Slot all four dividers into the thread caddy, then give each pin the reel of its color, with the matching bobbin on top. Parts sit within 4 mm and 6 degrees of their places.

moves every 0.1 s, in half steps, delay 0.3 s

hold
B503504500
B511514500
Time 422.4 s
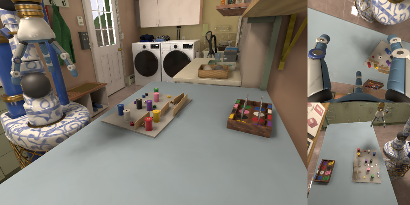C523 R420528378500600500560500580142t500418647i571541647m429541647e364468438

B518523500
B520526500
B515519500
hold
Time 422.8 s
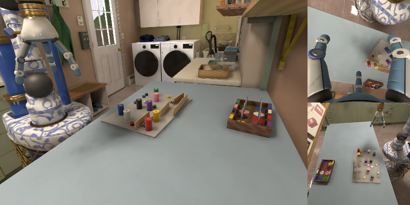C523 R424527379500600500560500580142t500418647i571541647m429541647e367468439

hold
hold
hold
hold
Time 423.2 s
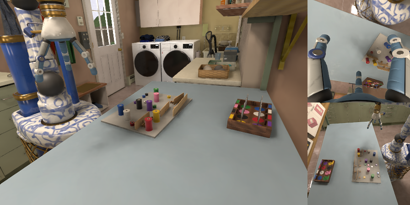C523 R433528381499600500560500580142t500418647i571541647m429541647e377468441

hold
R515504501t500502500i499499500m501499500
R532508503500498498500t500507500i494497500m506497500
R548514503499498496500t500512500i490494500m510494500
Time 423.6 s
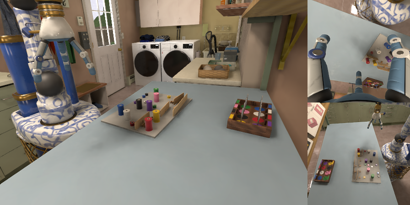C523 R432527381500600500560500580142t500418647i571541647m429541647e377468441

R559518504499498494500t500511500i490495500m510495500
R567520504498496492500t500509500i491495500m509495500
R571520505498494490500t500506500i491495500m509495500
R573520505498494490500t500505500i491494500m509494500
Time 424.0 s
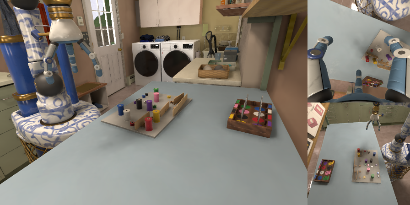C523 R440530382501600500559500581130t500427647i563536647m437536647e379468439

R575522504498496490500t500505500i491495500m509495500
R578522506498496490500t500506500i491495500m509495500
R575520504497494488500t500507500i491495500m509495500
R575522504495494489500t500508500i490494500m510494500
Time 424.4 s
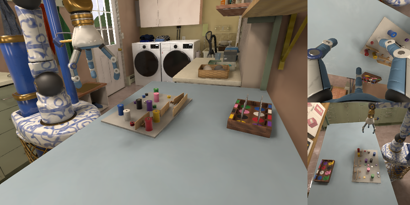C523 R456534383507600498555497583108t500436647i553530647m447530647e385468434

R575522504495494487500t500508500i490494500m510494500
R576522506497494486500t500508500i490494500m510494500
R575520504497494486500t500508500i490494500m510494500
R577520504495494489500t500508500i489494500m511494500
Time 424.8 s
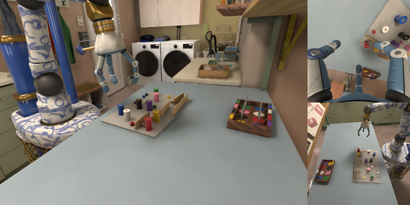C523 R471539384513599497552496585089t500443647i544525647m456525647e392469428

R575522504495494489500t500511500i489493500m511493500
R573522505495494487500t500512499i495497499m505497499
R573520505495494487500t500513499i495497499m505497499
R575520504495492487500t500513500i497498500m503498500
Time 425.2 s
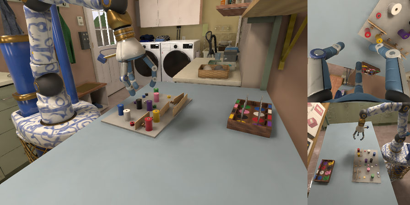C523 R490544386522597495547494588062t500454647i530518647m470518647e400471423

R577522504495492487500t500502500i495497499m505497499
R575522504495494487500t500509497i484491494m516491494
R577522504493494487500t500503500i499500500m501500500
R577520504493494487500t500508498i494497498m506497498
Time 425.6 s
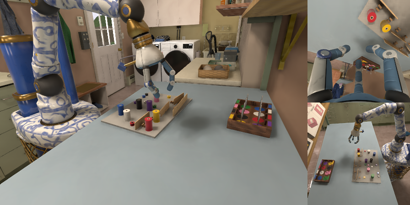C523 R506549387531595493542493590042t500469647i524514647m476514647e409474419

R575520504495494487500t500513496i490494495m510494495
R575522504495494487500t500500501i505503502m495503502
R577522504493494489500
R577522504493496489500
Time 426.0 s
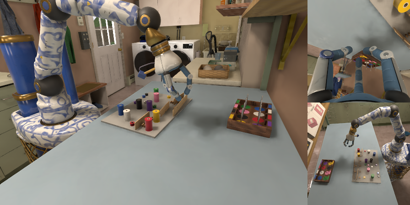C523 R523554389539592491538493592027t500475645i517510645m483510645e419479415

R577522504495496489500
R577524502495496489500
R575524502494496491500
R575526502494496491500
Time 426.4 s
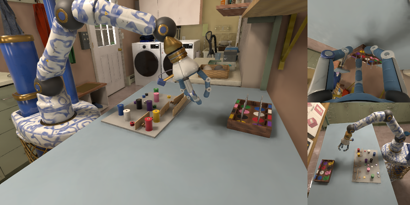C523 R537558390545589490534494594033t500475646i521512646m479512646e430487414

R573530503496496491500
R566532502496496493500
R556532503496498493500
R540532503
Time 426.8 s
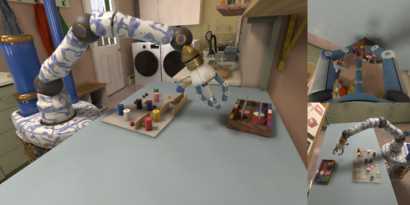C523 R556565391551585488530495595036t500474647i523513647m477513647e442498413

R520526499
R508514498
R502504500
hold
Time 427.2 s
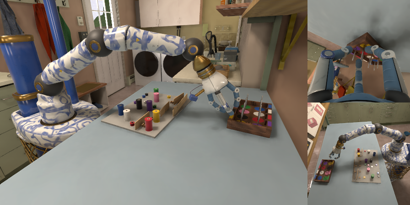C523 R566572392554583487529496596036t500474647i523513647m477513647e451511414

hold
hold
R503516505
R509532510
R508542508
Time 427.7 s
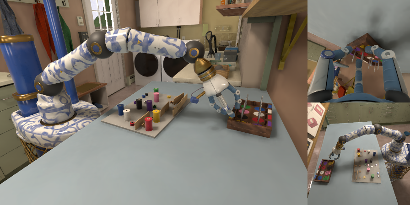C523 R567573392555583487529496596036t500474647i523513647m477513647e452512414

R503546505
R500544502
R500538500
R500522500502500500500
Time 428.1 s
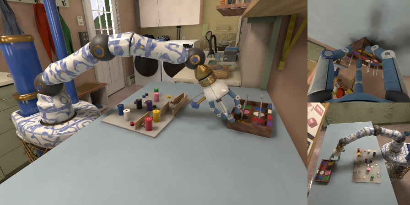C523 R568580394555583487529496596036t500474647i523513647m477513647e454515414

R500506500
hold
hold
R498500500t500505500i495497500m505497500
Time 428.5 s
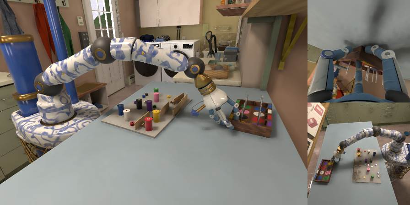C523 R569587394555583488529495596036t500474647i523513647m477513647e455517414

R498502499
Rt500505500
R500500500t500505500i495497500m505497500
Rt500505500i495497500m505497500
Rt500505500i499500500m501500500
Rt500505500
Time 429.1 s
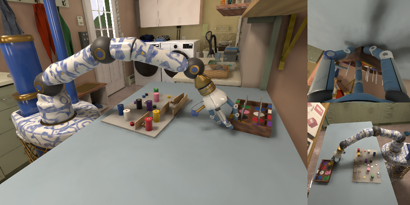C523 R568587394555583488529495596027t500479647i519511647m481511647e455517414

R497498497t500505500
R488498486500498500500t500505500
R474498471500494500500t500505500m501500499
R459500452500490498500t500505500
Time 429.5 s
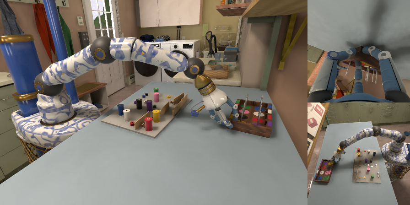C523 R568587394555583488529495596022t500484647i518510647m482510648e455517414

R448500439500486500500t500505500
R442498432500486500500t500505500
R442498432500488500500t500502498i495497498m506495497
R442498432500488500500t500508495i487492493m515490493
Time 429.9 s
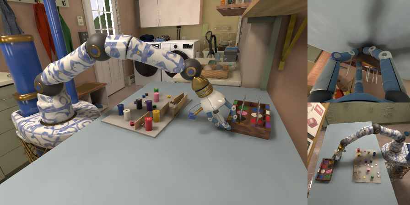C523 R564587388556582490525495597020t500490647i517511647m480513648e451513409

R442498432500488500500t500515489i478486486m524484485
R442498430500490500500t500519487i474485482m528483481
R442498432500492500500t500518488i474486483m527485482
R439498435500494500500t500515491i477486486m525487485
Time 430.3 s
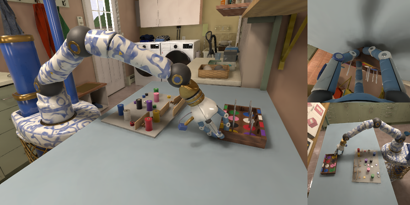C523 R552587373556582495516495599016t500493646i516509647m481512647e441508396

R437498437500496500500t500510494i483488489m520490489
R434498442i483488490m521491489
R431498447500502500500t500512493i481486488m524489487
R428498452500504500500t500515491i479485485m526488484
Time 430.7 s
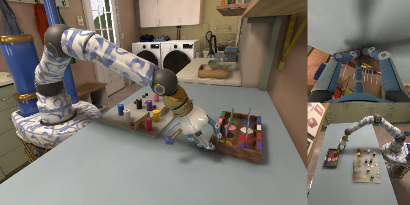C523 R539587358556583499510495599013t500495644i514510646m482510647e431507385

R425498453500506500500t500516489i476484483m529487482
R425500455500506498500t500516490
R424500459501506498500
R422498459500506500500i477483483m529488482e447480492
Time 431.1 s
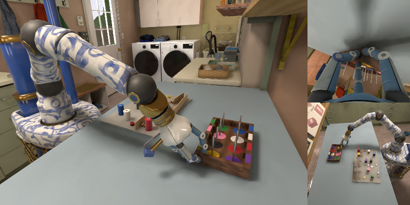C523 R524587346556583498510495599013t500495645i514510646m482509647e420503378

R421500462500508500500
R420500468500510500500
R415498471500512500500
R413498482500516500500
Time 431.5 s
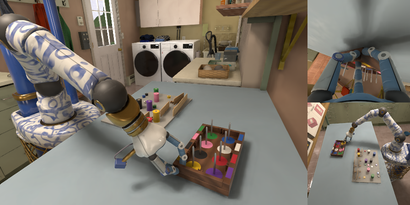C523 R508587336556583496515495599013t500495644i514510646m482509647e408499375

R414500494500520500500
R413500505500522500500
R415498513500524500500
R415498521500526500500
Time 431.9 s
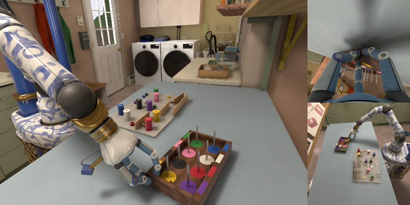C523 R490587330556583490525495597013t500495644i514510646m482510647e396494376

R416500527500528500500i477482483m530489482
R414500529500526502500
R416500529500524502500
R416500529500522500500t499515491
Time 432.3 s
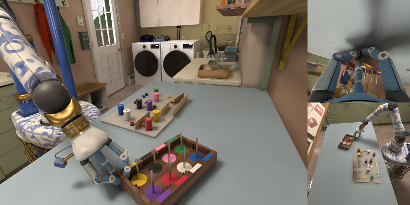C523 R472586332553582480542494591013t500495644i514510646m482510647e386485384

R418500528500520500500
R418500528500518500500
R424502525500516502500
R437500520500512502500
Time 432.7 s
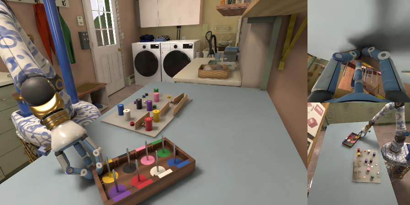C523 R453586337548583471558494581012t500495644i514509646m482510646e379478395

R456500515500508500500i478482483
R477502508
hold
hold
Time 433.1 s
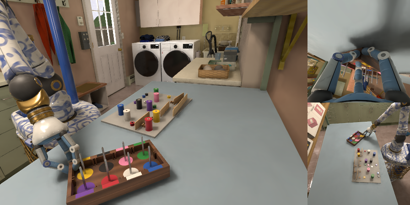C523 R437586342544583465568495573012t500495644i514509646m482510646e371474405

hold
Rt500507496i488490493m516494492
Rt500499500i499500500m501500500
R500504500i501500500m499500500
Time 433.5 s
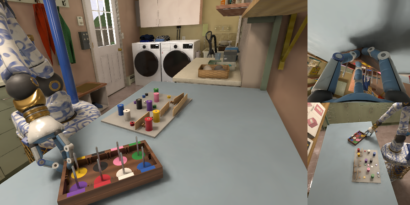C523 R434586343544583464570494572012t500495644i514509646m482510646e369474406

Rt500499500i502501500m500501500
Rt500498500i503501500m500501499
R502500500t500497500i503501500m500502499
Rt500484501i509504501m495505499
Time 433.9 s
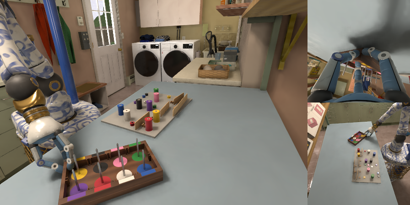C523 R434586343544583464569494572016t500494645i514510646m479510648e369474406

Rt500484501i511505500m494506499
Rt500487501i508504500m494506499
R502496500t500494501i503501500m498501500
R500480500i502500501m502499500
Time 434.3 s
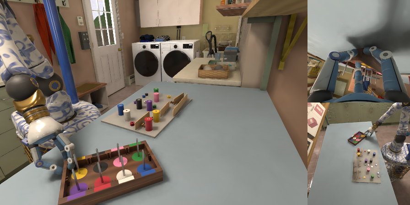C523 R434587343544582464569494572028t500485645i520512646m476513647e369474406

R502458501m504497500
R513440511502504501500t500499500i498499500m505497500e522478563
R527434526506506501500i497498500e542474580
R545452542508510500500e557480574
